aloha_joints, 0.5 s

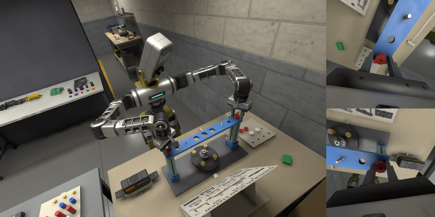R joints 105 30 -92 93 104 -95 -140, 452 -106 1046, -1 0 -100, 41 -91 0, 29. L joints 117 62 -107 94 103 -96 137, 449 345 1047, 0 0 -100, -96 -27 0, 39. Torso joints 401. Base. Camera 907 -229 1685, -75 24 -61, 41 90 -16
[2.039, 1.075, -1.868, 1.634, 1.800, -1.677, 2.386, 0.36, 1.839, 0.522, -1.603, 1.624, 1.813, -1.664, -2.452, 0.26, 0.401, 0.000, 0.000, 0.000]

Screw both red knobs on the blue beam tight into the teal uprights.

[2.038, 1.076, -1.866, 1.635, 1.799, -1.678, 2.367, 0.13, 1.840, 0.522, -1.604, 1.624, 1.814, -1.664, -2.433, 0.13, 0.401, 0.000, 0.000, 0.000]
